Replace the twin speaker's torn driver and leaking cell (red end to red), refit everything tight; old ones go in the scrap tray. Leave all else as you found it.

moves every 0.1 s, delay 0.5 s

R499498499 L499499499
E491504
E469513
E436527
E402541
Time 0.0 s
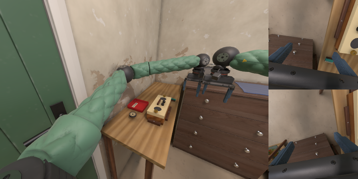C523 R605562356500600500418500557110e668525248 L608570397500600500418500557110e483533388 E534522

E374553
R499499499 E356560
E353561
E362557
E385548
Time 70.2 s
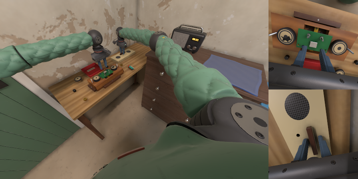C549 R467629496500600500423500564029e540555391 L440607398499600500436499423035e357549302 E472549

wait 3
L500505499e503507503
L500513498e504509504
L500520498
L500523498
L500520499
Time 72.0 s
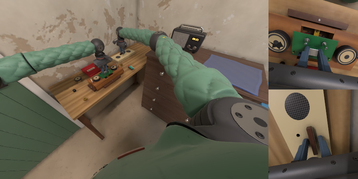C549 R467629496500600500423500564029e540555391 L440619397499600500436499423023e357554302 E472549

R500481496500499499497e478498497 L483467482e485486488
R497474486500495499500 L473468472
R493471474500489500500 L467474465500500499500
R491477462500484500500 L464481462e469496466
R489482456500481500500 L463488461e471498466
R489488452500479500500 L462496461e471503463
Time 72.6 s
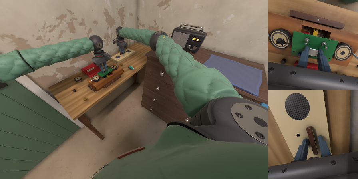C549 R467628496500600500423500564029e540554391 L439613396499600500436499423023e356551301 E472549

R488489450499478500500 L461501460e472504461
R488495450499478500500 L463512461
R487493450499477500500 L464517464
R487494450499478500500 L469528468
R487496450499478500500 L474537473
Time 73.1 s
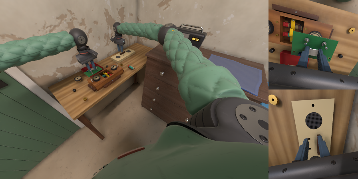C549 R464617483500600501411500546026e554546392 L423602380500600500436500423023e340545284 E472549

R487497449499478500500e501500500 L480545479e491522481
R488498450499478500500e499498500 L487547485
R488498450499477500500e499501500 L493540491
R488499451499478500500e495504501 L497530496
R488499450500478500500 L500519499
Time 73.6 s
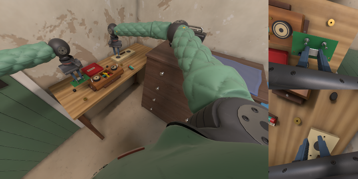C549 R457613458500600501400500508026e566542392 L404609361500600500436500423023e325549262 E472549

R488500450500478500500 L501513499500500501513
R488500451499478500500 L501505499
R488501451499478500500
R489503453500480500500
R490504457500481500500e485504502
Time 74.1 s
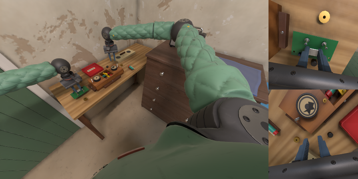C549 R451613432500600500405500468026e570540391 L397631355500600500436500423023e322559255 E472549

R492505466499485500500e486505502
R495505478499491500500e490504501
R498504489500496500500e492506501
R500500496500498500500
R500496499
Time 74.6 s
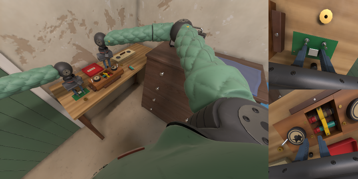C549 R444614407500600501425500434026e569541392 L398635355499600500436499423036e322561255 E472549

hold
hold
hold
hold
L501499500
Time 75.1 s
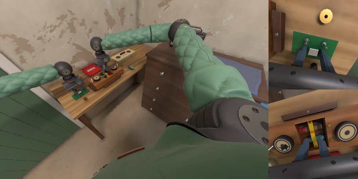C549 R442616397500600500436500423026e567541392 L398634355499600500436499423036e323561255 E472549

hold
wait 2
R501507500
R501515500
R501519499
R500515499500500500475
